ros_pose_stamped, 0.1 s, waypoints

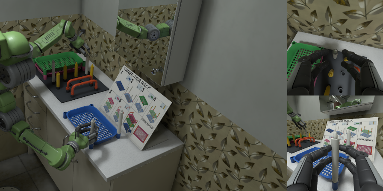R 355 -365 132, 97 24 0, 24 -97 2, 13, tips 19 -13 146, 18 15 146, -18 14 146, -18 -15 146. L 790 176 198, 61 -2 -79, -3 -100 0, 34, tips 19 25 147, 18 -25 147, -18 -25 147, -18 25 147. Base. Camera -521 -1215 1142, 70 47 -54, 62 -77 14
right_pose: {position: {x: 0.3553, y: -0.3650, z: 0.1320}, orientation: {x: -0.702, y: -0.094, z: -0.701, w: 0.080}}
right_gripper: {position: 0.0128}
right_thumb: {thumb_x: 0.0189, thumb_y: -0.0134, thumb_z: 0.1457}
right_index: {index_x: 0.0184, index_y: 0.0155, index_z: 0.1458}
right_middle: {middle_x: -0.0184, middle_y: 0.0143, middle_z: 0.1455}
right_ring: {ring_x: -0.0184, ring_y: -0.0146, ring_z: 0.1456}
left_pose: {position: {x: 0.7903, y: 0.1763, z: 0.1983}, orientation: {x: 0.947, y: -0.012, z: 0.322, w: 0.005}}
left_gripper: {position: 0.0335}
left_thumb: {thumb_x: 0.0187, thumb_y: 0.0248, thumb_z: 0.1467}
left_index: {index_x: 0.0184, index_y: -0.0248, index_z: 0.1467}
left_middle: {middle_x: -0.0184, middle_y: -0.0249, middle_z: 0.1466}
left_ring: {ring_x: -0.0184, ring_y: 0.0246, ring_z: 0.1468}
base: {forward: 0.0000, left: 0.0000, turn_left: 0.000}

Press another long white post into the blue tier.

right_pose: {position: {x: 0.3540, y: -0.3625, z: 0.1189}, orientation: {x: -0.710, y: -0.096, z: -0.693, w: 0.080}}
right_gripper: {position: 0.0000}
right_thumb: {thumb_x: 0.0185, thumb_y: 0.0126, thumb_z: 0.1316}
right_index: {index_x: 0.0184, index_y: -0.0225, index_z: 0.1228}
right_middle: {middle_x: -0.0184, middle_y: -0.0227, middle_z: 0.1225}
right_ring: {ring_x: -0.0184, ring_y: 0.0219, ring_z: 0.1235}
left_pose: {position: {x: 0.7902, y: 0.1766, z: 0.1981}, orientation: {x: 0.947, y: -0.017, z: 0.321, w: 0.007}}
left_gripper: {position: 0.0334}
left_thumb: {thumb_x: 0.0187, thumb_y: 0.0249, thumb_z: 0.1467}
left_index: {index_x: 0.0184, index_y: -0.0241, index_z: 0.1466}
left_middle: {middle_x: -0.0184, middle_y: -0.0252, middle_z: 0.1465}
left_ring: {ring_x: -0.0184, ring_y: 0.0247, ring_z: 0.1468}
base: {forward: 0.0003, left: 0.0002, turn_left: 0.000}
